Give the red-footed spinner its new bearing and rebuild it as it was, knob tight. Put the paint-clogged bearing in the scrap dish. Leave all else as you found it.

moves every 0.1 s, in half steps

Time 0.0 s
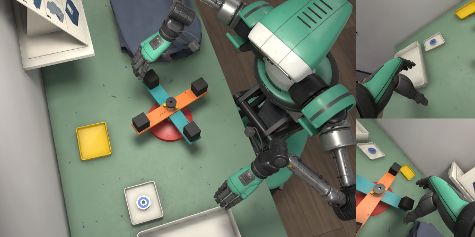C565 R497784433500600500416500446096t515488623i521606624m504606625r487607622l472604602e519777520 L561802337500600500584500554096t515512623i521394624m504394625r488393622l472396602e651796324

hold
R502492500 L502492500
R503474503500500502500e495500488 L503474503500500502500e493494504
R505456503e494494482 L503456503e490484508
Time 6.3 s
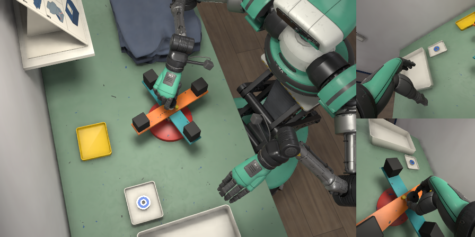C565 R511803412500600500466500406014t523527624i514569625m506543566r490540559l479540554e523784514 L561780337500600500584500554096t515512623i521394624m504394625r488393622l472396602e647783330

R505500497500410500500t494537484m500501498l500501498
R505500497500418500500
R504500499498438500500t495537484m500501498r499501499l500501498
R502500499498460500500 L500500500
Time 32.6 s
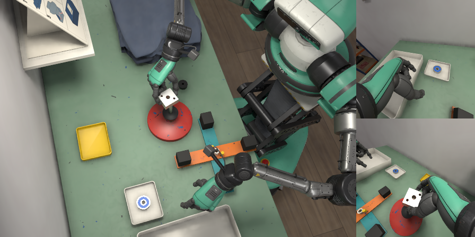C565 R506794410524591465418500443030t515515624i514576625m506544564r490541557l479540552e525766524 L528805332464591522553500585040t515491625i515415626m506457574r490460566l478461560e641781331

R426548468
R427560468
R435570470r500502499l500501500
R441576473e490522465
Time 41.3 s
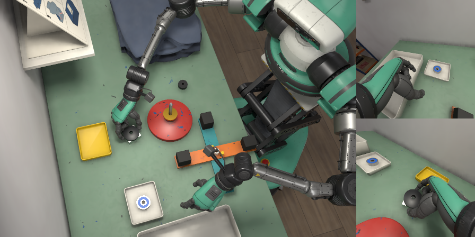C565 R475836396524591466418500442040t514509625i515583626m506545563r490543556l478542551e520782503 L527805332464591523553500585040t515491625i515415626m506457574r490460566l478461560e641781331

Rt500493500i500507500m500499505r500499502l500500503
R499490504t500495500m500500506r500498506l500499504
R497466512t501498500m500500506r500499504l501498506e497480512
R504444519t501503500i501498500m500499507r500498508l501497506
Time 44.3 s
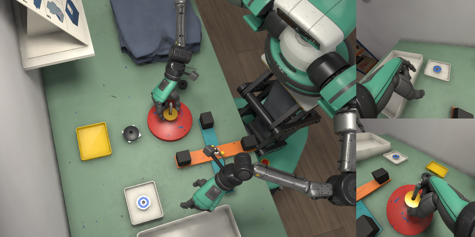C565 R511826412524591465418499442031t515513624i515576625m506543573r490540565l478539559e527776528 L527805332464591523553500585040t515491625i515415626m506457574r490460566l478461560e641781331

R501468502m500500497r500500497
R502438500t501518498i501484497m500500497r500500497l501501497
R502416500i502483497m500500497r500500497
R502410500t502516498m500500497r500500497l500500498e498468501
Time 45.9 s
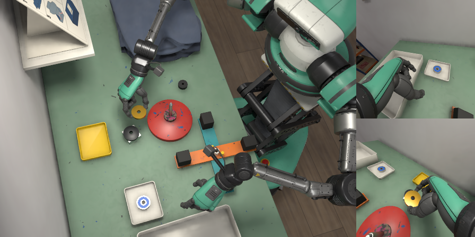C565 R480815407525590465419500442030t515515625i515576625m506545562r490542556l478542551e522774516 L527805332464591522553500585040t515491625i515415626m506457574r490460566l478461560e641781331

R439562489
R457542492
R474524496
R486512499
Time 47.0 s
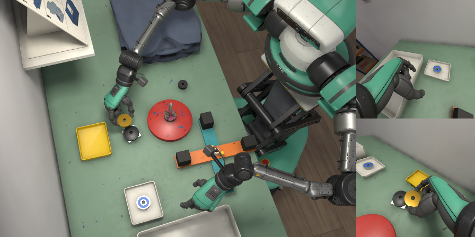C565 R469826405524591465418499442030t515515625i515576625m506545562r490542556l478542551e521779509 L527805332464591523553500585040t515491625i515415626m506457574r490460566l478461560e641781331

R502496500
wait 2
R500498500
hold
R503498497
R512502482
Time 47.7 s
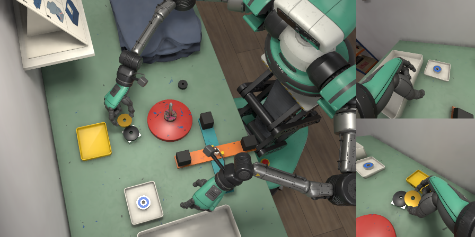C565 R470825405524591465418499442030t515515625i515576625m506545562r490542556l478542551e521779509 L527805332464591523553500585040t515491625i515415626m506457574r490460566l478461560e641781331

R524508467e496496481
R528514460
R525514463
R515520479
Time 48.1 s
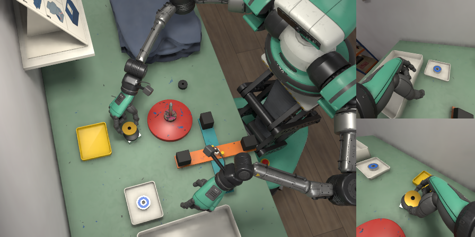C565 R475828397524591465418499442030t515515625i515576625m506545562r490542556l478542551e520779505 L527805332464591523553500585040t515491625i515415626m506457574r490460566l478461560e641781331

R506520493t502513498i501488498r500501499
R502514499t500504500i500496500r500501500
R502506500t500499500i500501500r500499500
Ri500501500r500499500
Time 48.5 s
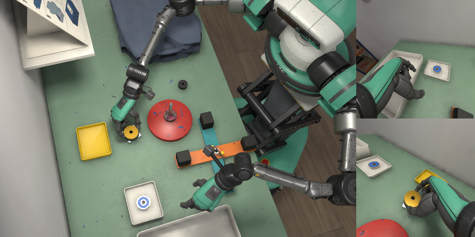C565 R475831396524591465418499442032t515514625i515577626m506545562r490542556l478542551e520780504 L527805332464591523553500585040t515491625i515415626m506457574r490460566l478461560e641781331

Rt500498500i501501500
R500500500t500498500i501502500
Rt500495500i500506500m500499502r500500502l500499501
Rt500493500i500509500m500499506r500499504l500499504
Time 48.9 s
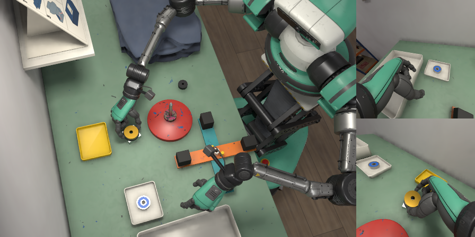C565 R475832396524591465418499442036t515512625i516580626m506545563r490542557l478541551e520780504 L527805332464591523553500585040t515491625i515415626m506457574r490460566l478461560e641781331

Rm500500507l500499503
Rt500497500i500503500m500500506r500499506l501499506
R499490504m500500505
R496466509m500499505r500500504l501499504
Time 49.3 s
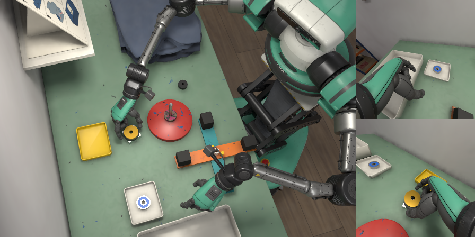C565 R475831396524591465418499442045t515506625i516587626m506544571r490540563l479540558e520780504 L527805332464591523553500585040t515491625i515415626m506457574r490460566l478461560e641781331

R494440515500504500500t500503500i500497500r500500503
R502418517500512500500
R511408515502520499500t500499500i499500500e499458522
R519404513502526499500t500499500i499500500e498454516
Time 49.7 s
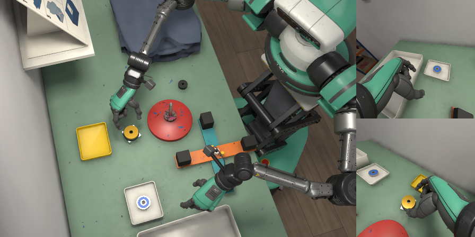C565 R476815399521591463414500449041t515508625i515585626m506543574r490540566l479539559e520774508 L527805332464591523553500585040t515491625i515415626m506457574r490460566l478461560e641781331

R529406515502530500500t500506500i500494500m500500499r500500499l500500499e502458519
R542410521502532500500t500502500i500498500m499500500r499500500l500500501
R557422528502534499500t500504500i501496500m500500499l500501500
R572446536502534499500t500499500i500502500m500500501r500500501l500500501
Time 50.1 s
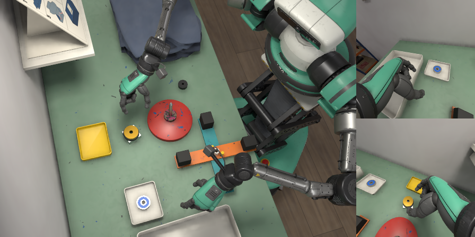C565 R484797403512591460404500471037t515511625i515582626m506543574r490540566l479539560e521766513 L527805332464591523553500585040t515491625i515415626m506457574r490460566l478461560e641781331

R585472541502532500500
R591500543502532500500
R585526541502534499500e503498511
R574554534503534497500e499506496
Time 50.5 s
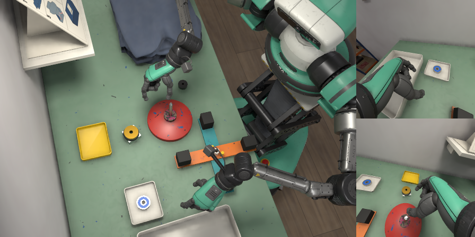C565 R502795412501591459400500496038t515510625i515583626m506543575r490540566l479539560e522764518 L527805332464591523553500585040t515491625i515415626m506457574r490460566l478461560e641781331

R559576527503534497500e495516486
R543590519504532499500e492526473
R532588512504526499500e493530471
R522570510502520499500e495528476
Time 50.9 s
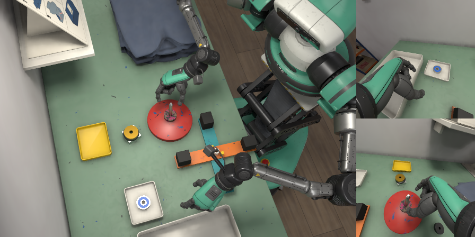C565 R511812417493592461402500519039t515510625i515583626m506543575r490540566l479539560e521769513 L527805332464591523553500585040t515491625i515415626m506457574r490460566l478461560e641781331

R515548506500514500500e496520483
R507528504500508500500
R504514501
hold
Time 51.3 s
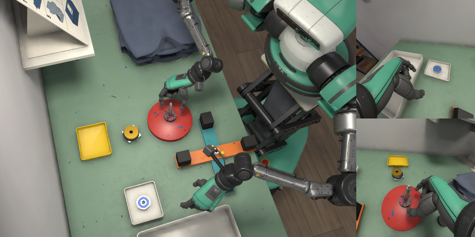C565 R513820417490592462403500526039t515510625i515583626m506543575r490540566l479539560e520772511 L527805332464591523553500585040t515491625i515415626m506457574r490460566l478461560e641781330

hold
hold
hold
hold
R498512491
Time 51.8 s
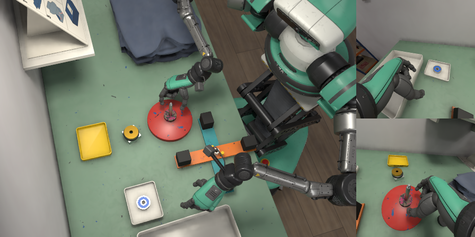C565 R513820417490592462403500526039t515510625i515583626m506543575r490540566l479539560e520772511 L527805332464591523553500585040t515491625i515415626m506457574r490460566l478461560e641781330

R495524480500502500500
R495530476
R495530476
R497530485
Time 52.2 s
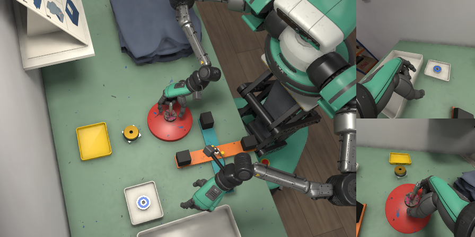C565 R512827412490592462404500527039t515510625i515583626m506543575r490540566l479539560e520775506 L527805332464591523553500585040t515491625i515415626m506457574r490460566l478461560e641781330

R499526494t500502500i500499500
R500516498t500507500i500493500
R500508500t500511500i500489500
Rt500510500i500489500
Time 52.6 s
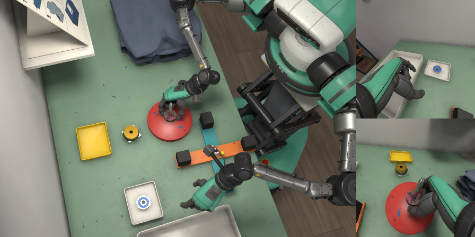C565 R512830412490592462404500527028t515517625i515576626m506543575r490540566l479539560e520777505 L527805332464591523553500585040t515491625i515415626m506457574r490460566l478461560e641781330

Rt500510500i500487500
Rt500508498i501488497m500500499r500500499l500500499
R500500500t502530491i504468489m500500497r500500497l501500497
Rt505548478i508453475
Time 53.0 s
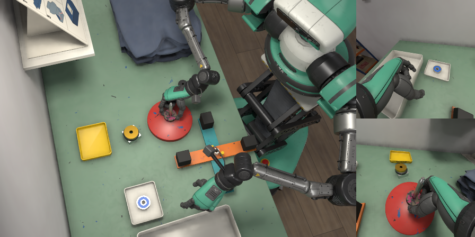C565 R511830412490592462404500527025t516518625i514572625m506543573r490540565l479539558e520777505 L527805332464591523553500585040t515491625i515415626m506457574r490460566l478461560e641781330

Rt506553474i510450472m500500497r500500497l501501497
R500496500500480500500t506554472i511448470m500500497r500500497l501500497
R496492501500446500500t505552474m500500497r500500497e511478564
R491490502500422500500t506549475i511444469m500500497r500500497l500500498e520472589
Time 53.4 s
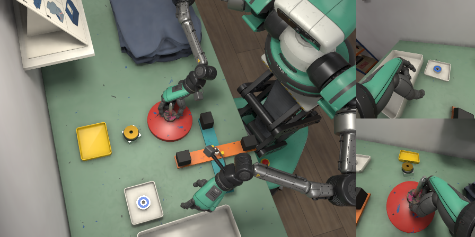C565 R512830412500592462400501502021t515524624i514577625m506544569r490540561l479539555e521776511 L528805332464590523553500585040t515491625i515415626m506457574r490460566l478461560e641781331

R489486503500412500500t506547476m500500497r500500497l500500498e524472586
R489486502500410500500
R490486498498410500500m500500497r500501498l500501498
R492484498496450501500
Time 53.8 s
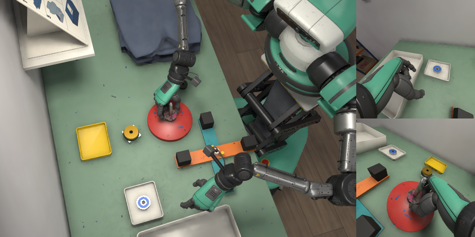C565 R512829412524592470418503443021t515524623i514577624m506544565r491540558l479540553e525771525 L527805332464591523553500585040t515491625i515415626m506457574r490460566l478461560e641781331

R496484501495520503500
R500486502497568503500m500501498r499501499l500501499
R500486500497586503500e480506446
R500486500498590501500e476506422
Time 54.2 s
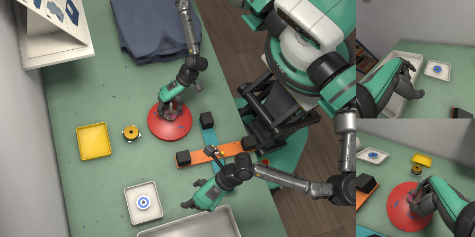C565 R512828412507592462401501486021t513524623i514576624m506545563r490541557l478541552e523773520 L528805332464591522553500585040t515491625i515415626m506457574r490460566l478461560e641781331

R500486500500590502500m500501499r500501499l500501499e476512404
Re485506441
R492488500500484502500
R489488503500432502500
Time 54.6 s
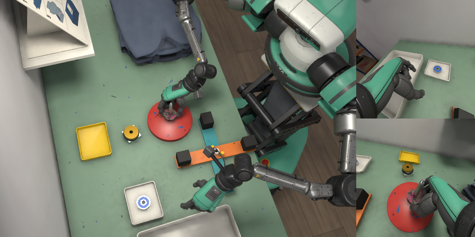C565 R512828412501593462400501501022t512524623i514576624m506545562r490542556l478542551e520774511 L527805332464591523553500585040t515491625i515415626m506457574r490460566l478461560e641781330

R489488503498414501500e526480587
R490490500498412501500e524478570
R490490498498410501500e519478548
R490488498498430501500e510480525
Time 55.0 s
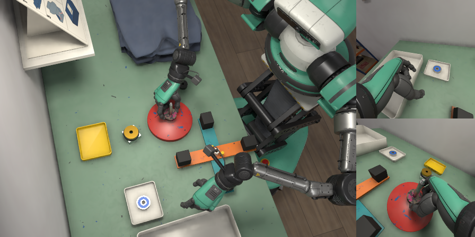C565 R512827412524592470419502442022t514524623i514576624m506545562r490542556l478542551e525770525 L527805332464591523553500585040t515491625i515415626m506457574r490460566l478461560e641781331

R492488498496466501500
hold
hold
R497484497
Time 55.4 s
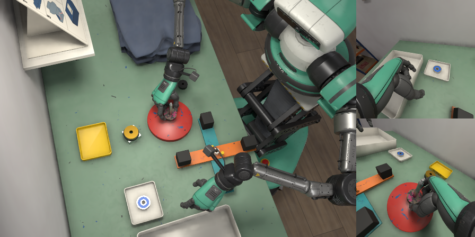C565 R512827412526592471424501435022t513524623i514576624m506545562r490542556l478542551e525769526 L527805332464591523553500585040t515491625i515415626m506457574r490460566l478461560e641781331

R497480497
R497470497
R496462499
R496448499
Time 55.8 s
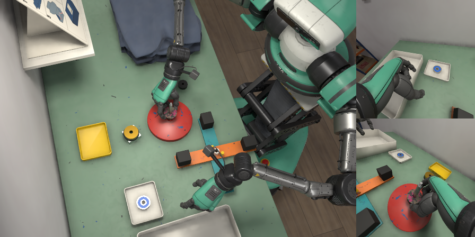C565 R512824412526592471424502435022t512524623i514577624m506545562r490542556l478542551e526768527 L527805332464591523553500585040t515491625i515415626m506457574r490460566l478461560e641781331

R494432499t510547476r500501499
R495424497
R497426497
R497432497
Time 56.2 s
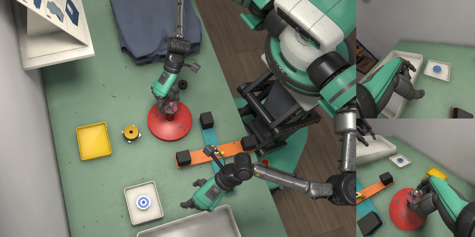C565 R512813412526592471424502435021t513525623i514576624m506545562r490543556l478542551e526766527 L527805332464591523553500585040t515491625i515415626m506457574r490460566l478461560e641781331

R497430497
R497428497e500476498
R497432497e500478498
R498454500e501484496
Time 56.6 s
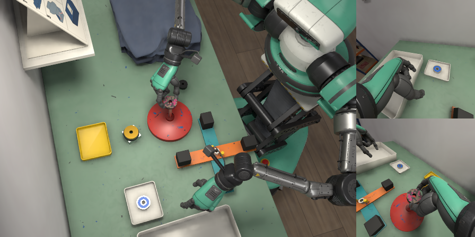C565 R511800412526592470424500435021t515526623i514578624m506545562r490543556l478542551e526762527 L527805332464591523553500585040t515491625i515415626m506457574r490460566l478461560e641781331

R500484500
R500504500t506543477i512440469
hold
hold
